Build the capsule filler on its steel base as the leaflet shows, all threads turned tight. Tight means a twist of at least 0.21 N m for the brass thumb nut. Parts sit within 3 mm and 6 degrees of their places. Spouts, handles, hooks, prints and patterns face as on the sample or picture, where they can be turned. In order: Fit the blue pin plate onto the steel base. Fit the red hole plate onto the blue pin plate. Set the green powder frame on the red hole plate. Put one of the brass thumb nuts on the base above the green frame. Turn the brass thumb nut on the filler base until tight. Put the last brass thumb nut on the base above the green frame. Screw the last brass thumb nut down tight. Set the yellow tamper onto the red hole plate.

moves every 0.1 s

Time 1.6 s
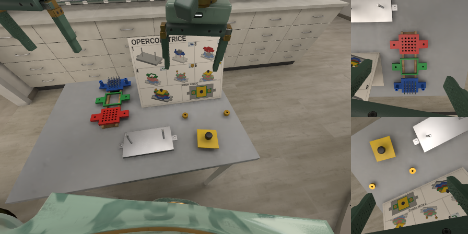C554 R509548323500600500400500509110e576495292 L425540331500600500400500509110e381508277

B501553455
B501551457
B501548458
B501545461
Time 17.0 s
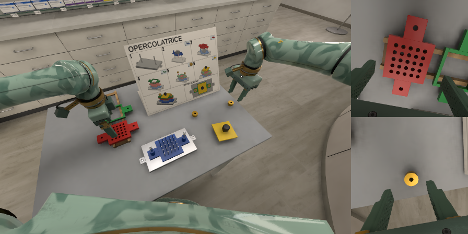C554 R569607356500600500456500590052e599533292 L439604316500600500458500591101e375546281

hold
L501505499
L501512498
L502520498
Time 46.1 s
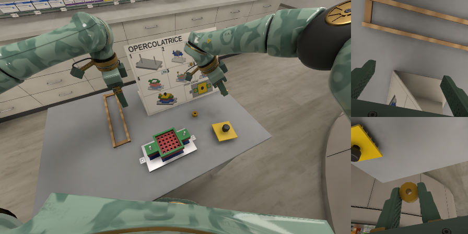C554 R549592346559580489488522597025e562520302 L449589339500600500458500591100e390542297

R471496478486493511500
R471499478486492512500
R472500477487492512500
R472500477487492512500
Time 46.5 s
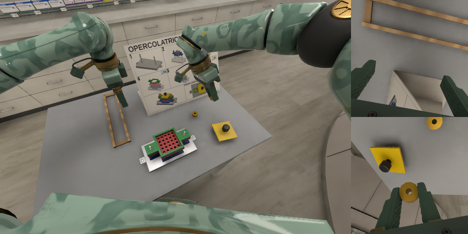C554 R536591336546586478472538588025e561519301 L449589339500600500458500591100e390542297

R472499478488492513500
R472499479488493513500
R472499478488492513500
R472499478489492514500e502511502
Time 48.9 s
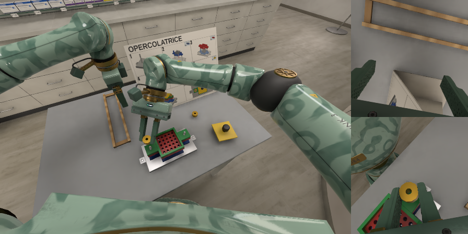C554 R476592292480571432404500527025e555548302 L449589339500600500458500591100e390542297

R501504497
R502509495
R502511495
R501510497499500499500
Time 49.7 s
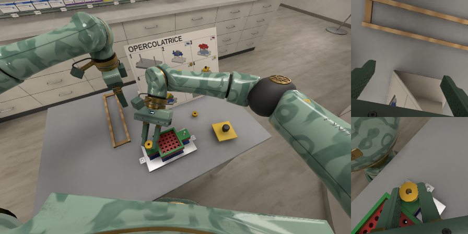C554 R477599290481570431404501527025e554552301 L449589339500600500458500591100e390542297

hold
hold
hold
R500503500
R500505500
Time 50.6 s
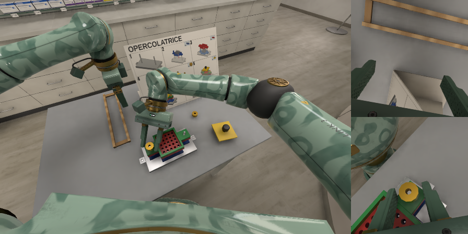C554 R477602290481571432404500527038e554553301 L449589339500600500458500591100e390542297

hold
hold
R500499499502500500500
R500500499505500499500
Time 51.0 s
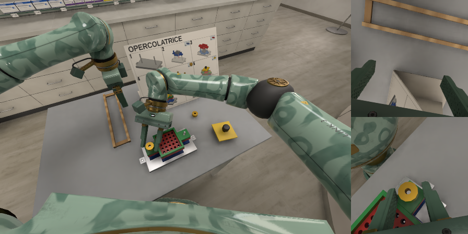C554 R477602290481571432404500527038e555553301 L449589339500600500458500591100e390542297

R500500500509500497500
R500500500513500496500
R500501500515500496500
R501501500516500496500
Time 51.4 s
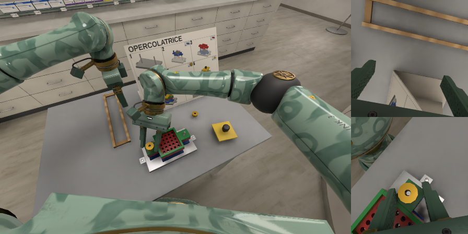C554 R477602290484581444404500527038e555548302 L449589339500600500458500591100e390542297

R501500500517500495500
R500500501517500495500
R500500501516500496500e496488501
R501500501516500496500
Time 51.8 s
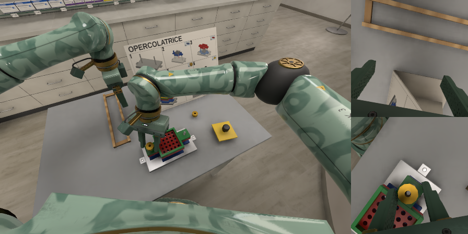C554 R477603291491595469404500527038e554542303 L449589339500600500458500591100e390542297

R501500500516500495500
R500500500516500495500
R500499501514500496500
R500499501511500497500
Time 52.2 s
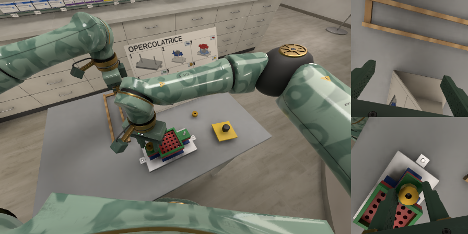C554 R477603291498600492404500527038e550535303 L449589339500600500458500591100e390542297

R501500500507500498500
R500499500505500499500
hold
hold
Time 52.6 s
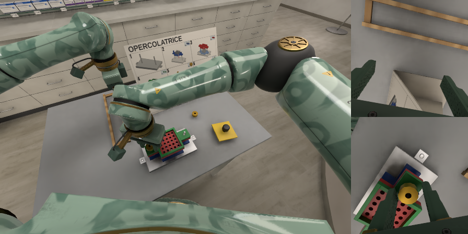C554 R477603291500600500404500528038e548533302 L449589339500600500458500591100e390542297

hold
R501499499
R501499498500498500500
R501499498500485500500
R500499499500470500500
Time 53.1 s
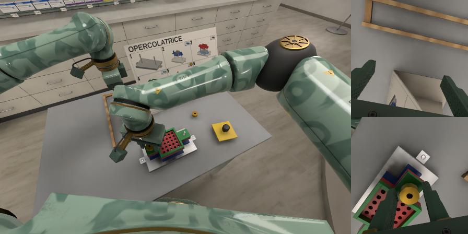C554 R477602291499600500402499518038e548532302 L449589339500600500458500591100e390542297

R500499500500461500500e497493499
R500500500500458500500
R500500499500465500500
R500499499500476500483
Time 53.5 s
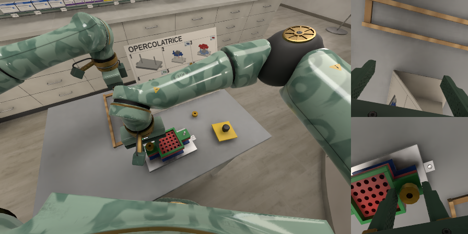C554 R477603291499600500408500461038e547529302 L449589339500600500458500591100e390542297

R500499499500488499500
R500500500500496500500
hold
R500500500500500500500
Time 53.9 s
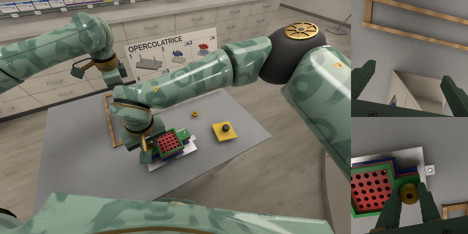C554 R477602291500600500413500451026e547528302 L449589339500600500458500591100e390542297

hold
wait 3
R500500500500518500500
R500500500500537500500
R500500500500546500500e501511501
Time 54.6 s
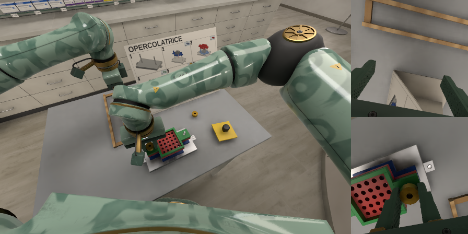C554 R477602291500600500403500477026e547529302 L449589339500600500458500591100e390542297

R500500500500549500500
R500500500501551500500e502515501
R500500500501552499500
R501500500500552500500
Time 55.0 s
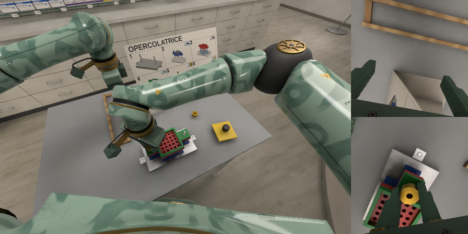C554 R477602291500600500414500551026e548535302 L449589339500600500458500591100e390542297

R501500499500551500500
R501500499500551500500e502516500
R501500499500552500500
R501501499500552499500
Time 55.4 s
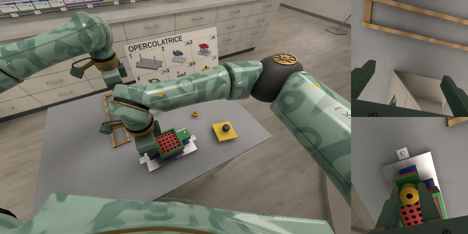C554 R477602291500600500476500597026e549541302 L449589339500600500458500591100e390541297

R501501499501551499500e500517498
R501501499501552500500
R501501499500552500500
R501501499500551500500
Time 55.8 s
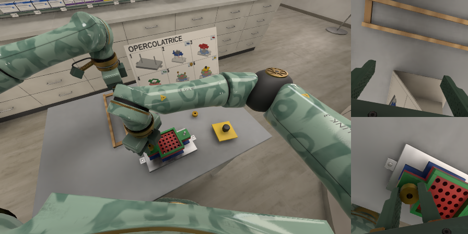C554 R477602291500600500544500590026e550548301 L449589339500600500458500591100e390541297

R501501498500551499500
R501501498500552499500
R501501498501552499500e499506498
R501501498501552499500e500501500
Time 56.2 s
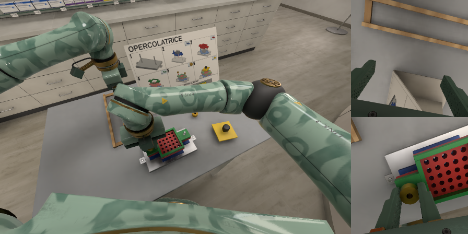C554 R477602291500600500597500523026e550553300 L449589339500600500458500591100e390542297

R501501498500551499500e500501500
R501501498500551499500e500500500
R501501498500551499500e500499500
R501501498500551499500e499500500
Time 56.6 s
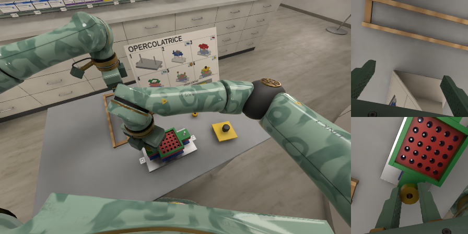C554 R477602291499600500585500447026e550553300 L449589339500600500458500591100e390541297

R501501498500552499500e499501500
R501501498500552499500e499500500
R501501498501549499500
R501501498500540499500
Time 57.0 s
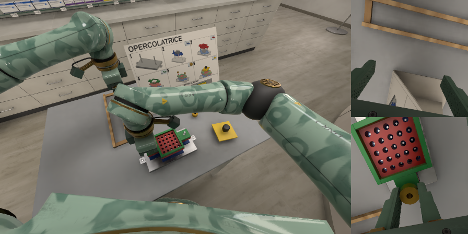C554 R477602291500600500523500403026e549554300 L449589339500600500458500591100e390541297

R501501498500528500511
R500501498500514500500
R500501499500501500500
R500499499499482500500
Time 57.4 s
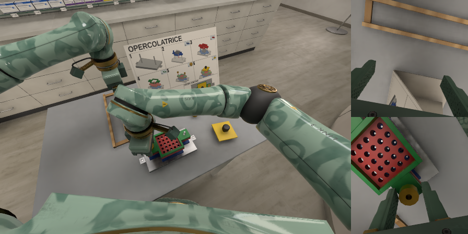C554 R477602291500600500499500400037e549556299 L449589339500600500458500591100e390541297

R500499499499464500500
R500500500500452500500
R500499500500448500500
R500499500499446500500
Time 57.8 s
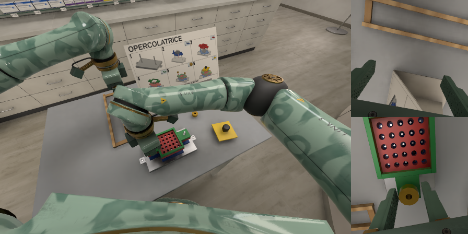C554 R477602291500600500560500420037e549549301 L449589339500600500458500591100e390541297

R500499500499446500500
R500499500499446501500
R500499499499446501500
R500499499500446501500
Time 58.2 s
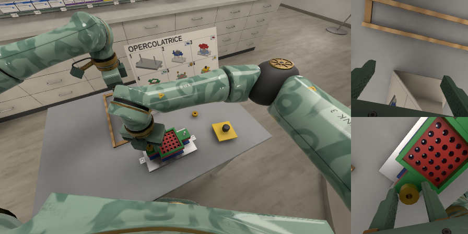C554 R477602291500600500600500491037e549541302 L449589339500600500458500591100e390541297

R500499500500446500500
R500499500500446500500
R500500500499447500500
R500499500499447500500e500490500
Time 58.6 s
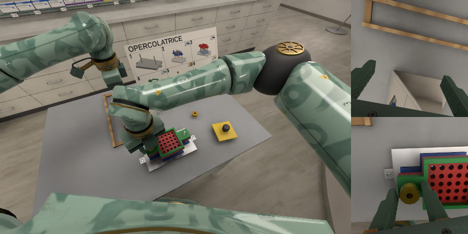C554 R477603291500600500574500567037e548534302 L449589339500600500458500591100e390541297

R500499500500446501500
R500499499500446501500
R500499499499446500500
R500500500499446500500
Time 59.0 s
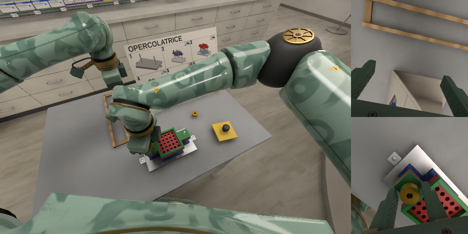C554 R477602291500600500501500600037e547529302 L449589339500600500458500591100e390541297

R500500500500446500500
R500499500500446500500
R500499499500445500500
R500499500499445500500
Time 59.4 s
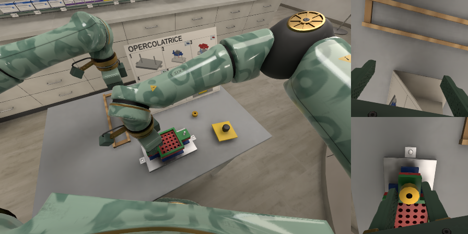C554 R477602291500600500426500568037e546524301 L449589339500600500458500591100e390541297

R500499500499446500500
R500500500500446500500
R500500499500446500500
R500499499499446500500
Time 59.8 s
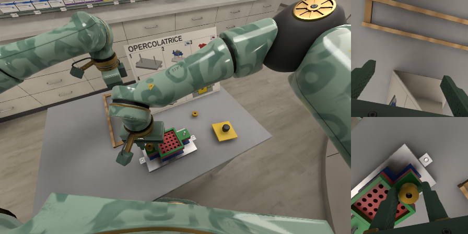C554 R477602291500600500400500492037e544520300 L449589339500600500458500591100e390541297

R500499500499448500500
R500499500500459500500
R500500499500471500485
R500500499500485500500
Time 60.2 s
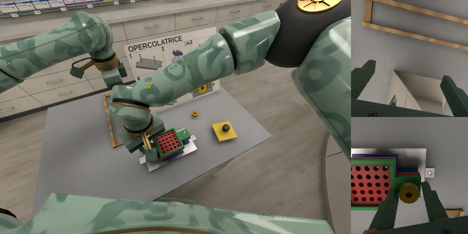C554 R477602291500600500424500434032e543518299 L449589339500600500458500591100e390541297

R501499500500495500500
hold
hold
R500499500500501500495
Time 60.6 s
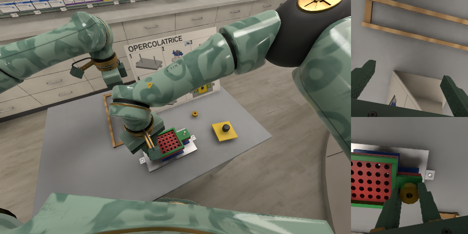C554 R478602291500600500428500431026e544517299 L449589339500600500458500591100e390541297

hold
hold
hold
R500499500501518500500e501504501
R500499500501538500500
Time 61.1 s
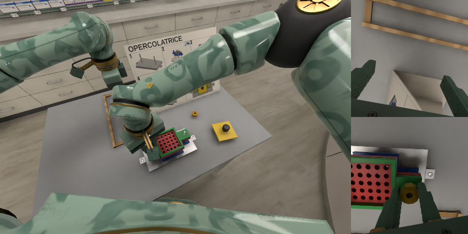C554 R477603291500600500420500440026e544519300 L449589339500600500458500591100e390542297

R500499499500548500500
R500499499500552500500
R500500499500554500500
R500500499501555500500
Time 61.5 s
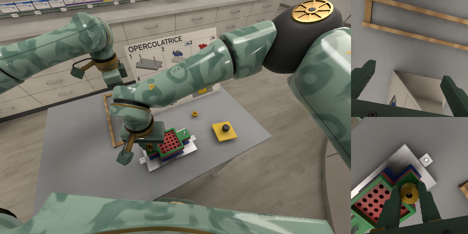C554 R477603291500600500401500513026e545521301 L449589339500600500458500591100e390542297

R500500499501554500500e502509502
R500500499500554500500
R500500499500554500500
R500500499500554500500
